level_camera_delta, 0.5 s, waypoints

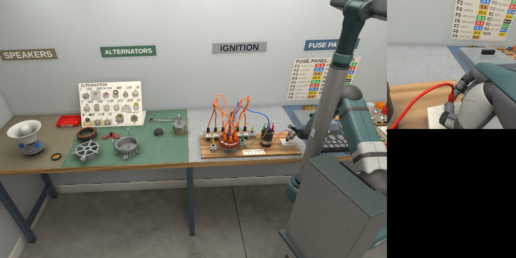R 541 964 1251, -44 83 35, 56 -5 83, 0, tips 18 35 106, 19 56 108, 7 45 62. Base. Camera 1895, -1 58 81, 100 2 0

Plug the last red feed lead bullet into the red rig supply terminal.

R500503499500500500501t501517489i504483488m500500500 B500500500
